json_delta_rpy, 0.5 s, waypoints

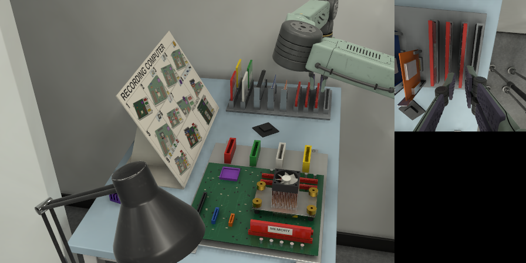R 529 -384 89, -1 0 -100, -100 -7 1, 17. Base. Camera 509 1024 809, 24 -81 -54, -97 -25 -5

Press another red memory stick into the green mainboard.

{"arm": {"position": {"x": -1.1, "y": -26.9, "z": -15.7}, "rotation": {"roll": 0.0, "pitch": 0.1, "yaw": -3.7}}, "base": {"forward": 0.1, "left": -0.1, "turn_left": 0.0}}
